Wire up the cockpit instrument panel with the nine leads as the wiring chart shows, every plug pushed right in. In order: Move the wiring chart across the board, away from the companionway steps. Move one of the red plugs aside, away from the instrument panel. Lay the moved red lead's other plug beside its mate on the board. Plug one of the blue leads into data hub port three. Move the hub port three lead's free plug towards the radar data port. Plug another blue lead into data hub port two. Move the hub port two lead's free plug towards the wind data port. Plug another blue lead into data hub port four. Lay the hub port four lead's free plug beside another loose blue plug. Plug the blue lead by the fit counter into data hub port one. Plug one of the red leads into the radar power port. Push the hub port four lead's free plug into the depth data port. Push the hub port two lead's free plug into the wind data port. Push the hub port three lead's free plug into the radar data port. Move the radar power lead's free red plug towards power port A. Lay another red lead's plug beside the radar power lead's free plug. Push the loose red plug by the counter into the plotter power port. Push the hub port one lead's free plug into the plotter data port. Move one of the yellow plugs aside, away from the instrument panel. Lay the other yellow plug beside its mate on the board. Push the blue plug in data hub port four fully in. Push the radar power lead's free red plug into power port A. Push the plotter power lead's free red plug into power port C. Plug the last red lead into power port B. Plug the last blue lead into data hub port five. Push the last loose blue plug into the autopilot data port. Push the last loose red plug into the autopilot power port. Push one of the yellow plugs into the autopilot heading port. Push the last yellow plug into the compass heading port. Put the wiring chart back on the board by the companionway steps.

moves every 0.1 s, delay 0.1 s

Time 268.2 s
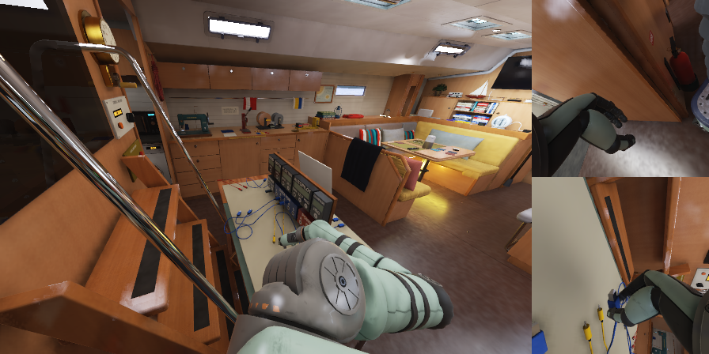C528 R524649382492581558401501486004t513528604i513551606m506538553e581593300 L447725153500600501591501458023t512478604i518443605m504443605e501619127 E425527

R478492490500469501500t502517494i503482493
R480497493499469500500
R481502497499469500500
R482506499500469500500t502516494
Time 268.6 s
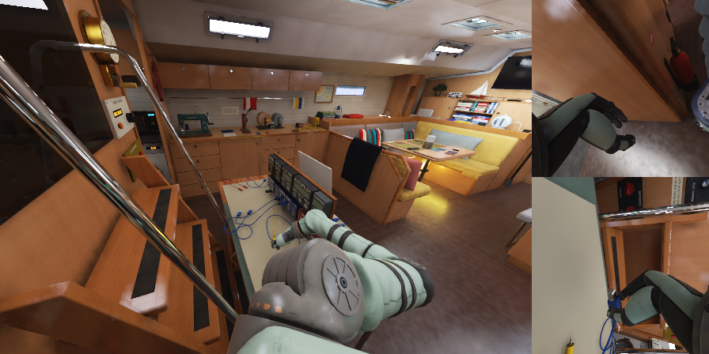C528 R514646378467581548418500443004t513528604i513551606m506538553e578592310 L447725153500600501591501458023t512478604i518443605m504443605e501619128 E425527

R483508500500469500500
R483508501499470500500
R483508501500470499500
R483508501500470499500
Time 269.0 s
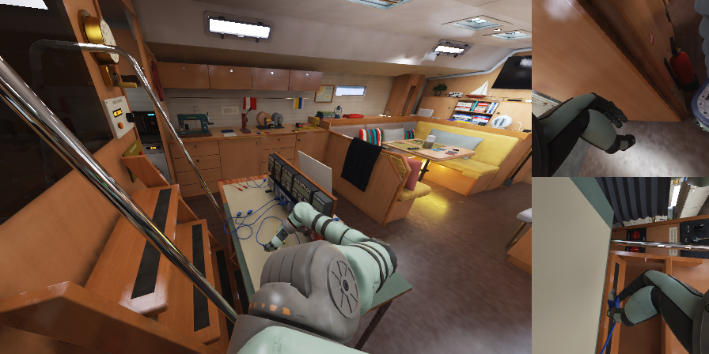C528 R506649377447581527453499412004t513528604i513551606m506538553e569593325 L447725153500600501591501458023t512478604i518443605m504443605e501619127 E425527

R484509501500472499500
R486510500500478499500
R490510500500484499500
R494511500500491499500
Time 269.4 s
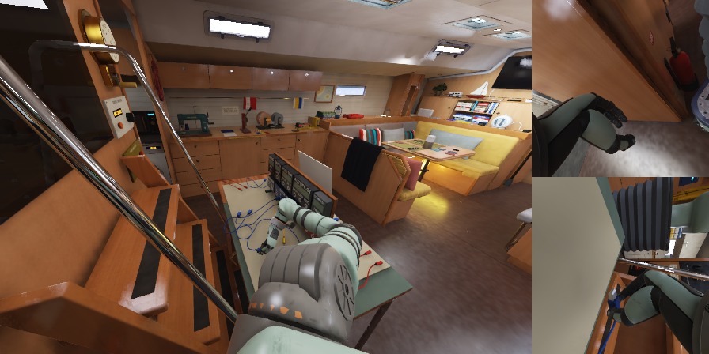C528 R501654377441581506489500401004t513528604i513551606m506538553e556594338 L447725153500600501591501458023t512478604i518443605m504443605e501619127 E425527

R497513499501496499500
R499513499t501511497i502488496
R499513499t500507498i501492497
R499513499500501500500t500508498
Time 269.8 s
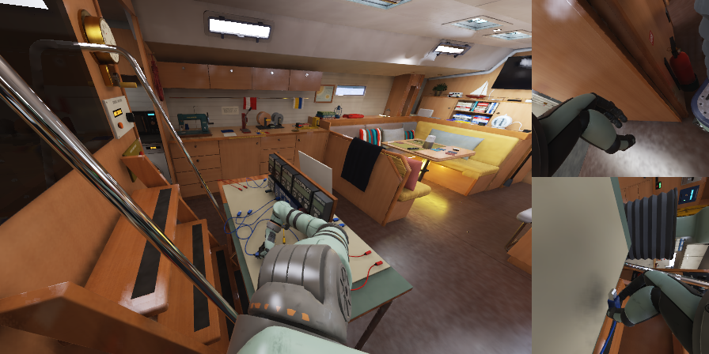C528 R499660377441581499502500400004t513528604i513551606m506538553e550597340 L447725153500600501591501458023t512478604i518443605m504443605e501619127 E425527

R499511499
R499508499
R499505500
hold
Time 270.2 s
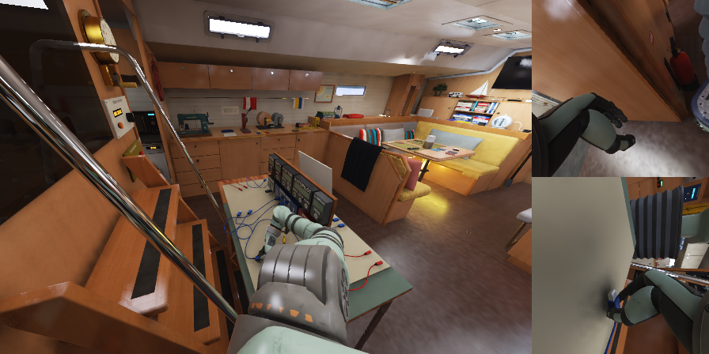C528 R499665376441581499501500400005t513527605i513551606m506538553e547600340 L447725153500600501591501458023t512478604i518443605m504443605e501619127 E425527

hold
hold
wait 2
R500498499
hold
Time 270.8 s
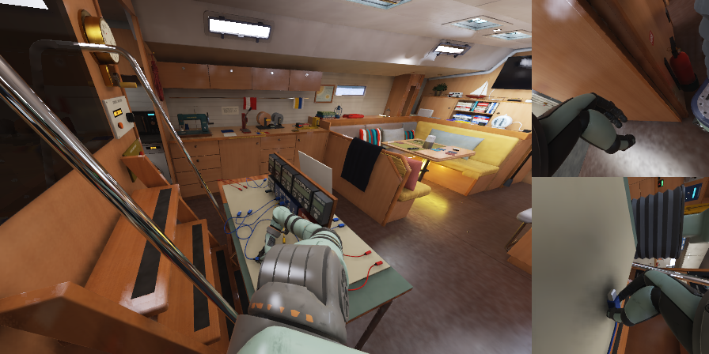C528 R499667377441581499501500400005t513527605i513551606m506538553e546601340 L447725153500600501591501458023t512478604i518443605m504443605e501619127 E425527

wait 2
R499499499t500505499i500496499
Rt501500500i500499500
Rt500499500i500501500
Rt500498500i500501500
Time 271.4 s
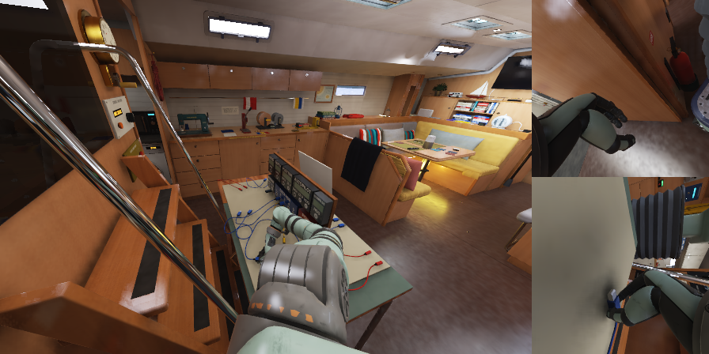C528 R499667376441581499501500400005t513527605i513552606m506538553e547601340 L447725153500600501591501458023t512478604i518443605m504443605e501619127 E425527

Rt500498500i500502500
Rt500497500i500503500
Rt500494500i500505500m500499503
Rt500496500i500503500m500498504
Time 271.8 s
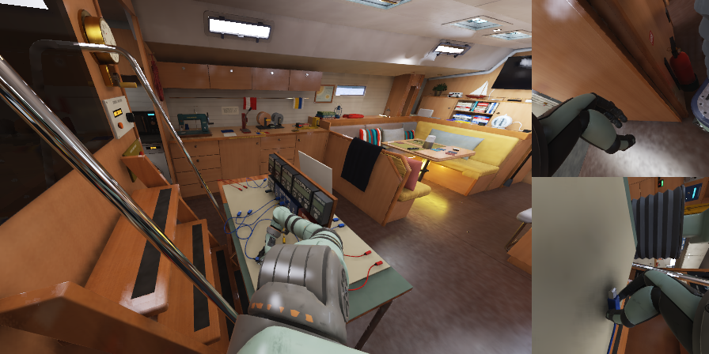C528 R499667376441581499501500400009t513525605i513554606m506538553e547601340 L447725153500600501591501458023t512478604i518443605m504443605e501619127 E425527

Rm500498506
Rm500500505
Rm500500503
Rm500500502
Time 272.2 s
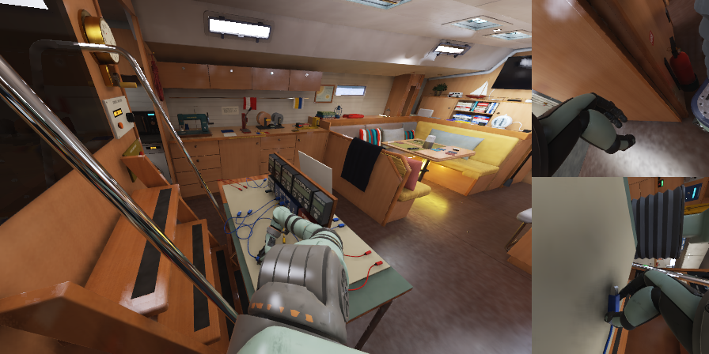C528 R499667376441581499501500400013t513521605i513558606m506536558e547601340 L447725153500600501591501458023t512478604i518443605m504443605e501619127 E425527

Rm500500502
hold
R499494499
R499487499m499501501
R499478500
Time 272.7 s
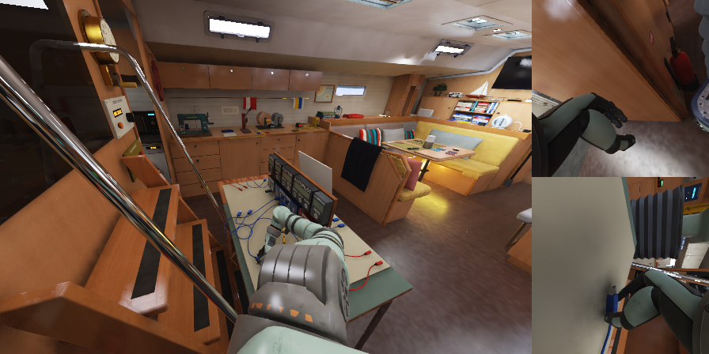C528 R499665376441581499501500400013t513521605i513558606m506536561e547600339 L447725153500600501591501458023t512478604i518443605m504443605e501619127 E425527

R499469500500501500500
R499469498500506500500
R499475498500514500500
R498482497499522501500
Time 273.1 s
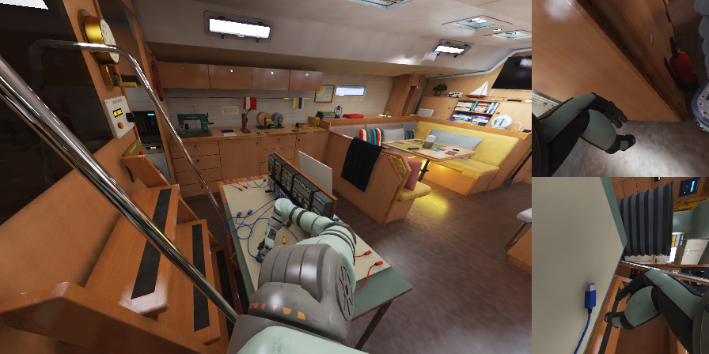C528 R499654376442581504494501400014t513521605i513558606m505537562e554594339 L447725153500600501591501458023t512478604i518443605m504443605e501619127 E425527

R497486497499527501500e527498477
R497488497500529500500
R497489497500529500500
R497490497500529501500
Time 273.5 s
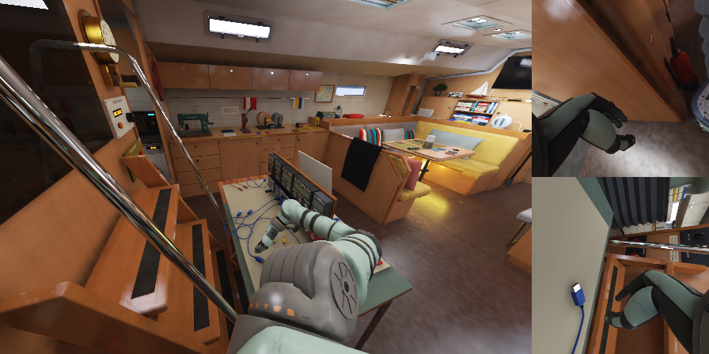C528 R498649376447581524459500409014t513521605i513558606m505537562e565593330 L447725153500600501591501458023t512478604i518443605m504443605e501619127 E425527

R498491497501530501500
R499493498502530501500
R500496499502529501500
R500498499502529501500
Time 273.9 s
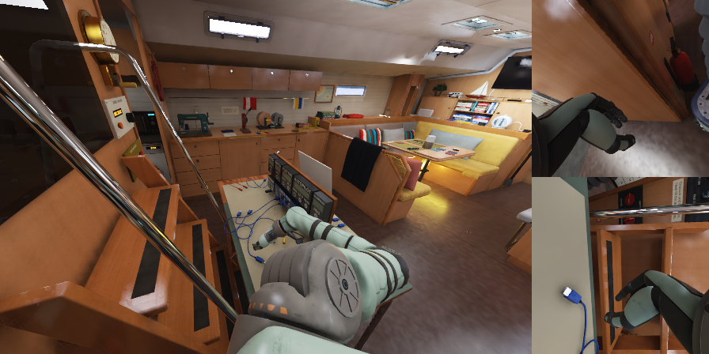C528 R498645376463581546423501436014t513521605i513558606m505537562e574594317 L447725153500600501591501458023t512478604i518443605m504443605e501619127 E425527

R500499499503529500500
R500499500503529500500e503511476
R500498500503529501500
R500497500503529501500e481541464
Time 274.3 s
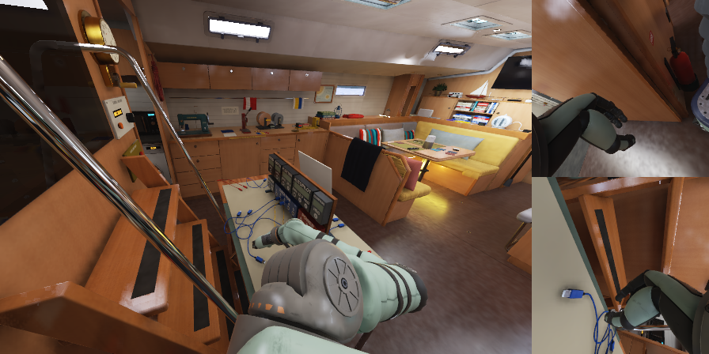C528 R499645377490579561402502481014t513521605i513558606m505537562e577596307 L447725153500600501591501458023t512478604i518443605m504443605e501619127 E425527

R500498501503529500500
R500499501503530500500
R500500501502530499500e462538475
R500500501502526499500e472524487
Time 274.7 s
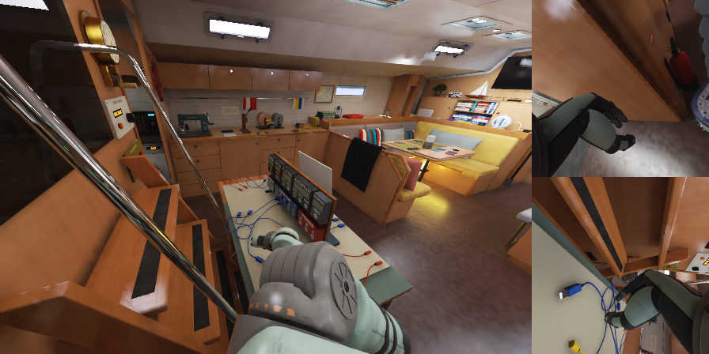C528 R501644377516576563403500525014t513521605i513558606m505537562e565615293 L447726153500600501591501458023t512478604i518443605m504443605e501619128 E425527

R500500501502520499500e481515494
R500500501501513499500
Re494504499
hold
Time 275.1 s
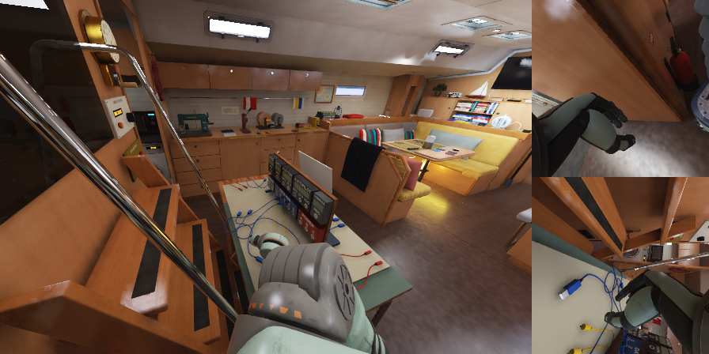C528 R502644377532575558413500549014t513521605i513558606m505537562e556623289 L447725153500600501591501458023t512478604i518443605m504443605e502619127 E425527

hold
hold
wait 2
R499500502
hold
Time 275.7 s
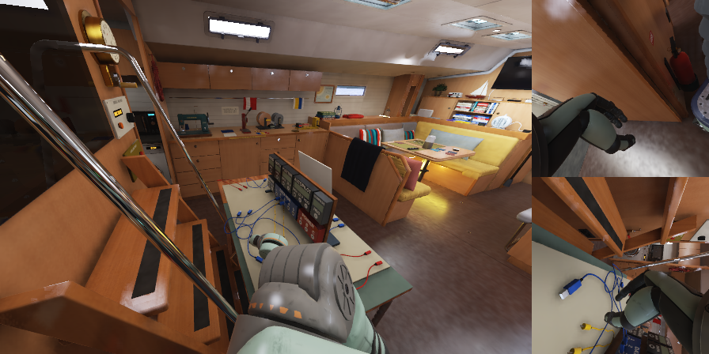C528 R502644378533574558413500549014t513521605i513558606m505537562e556622289 L447725153500600501591501458023t512478604i518443605m504443605e501619128 E425527

hold
hold
B500504500
B498513500
B496520500
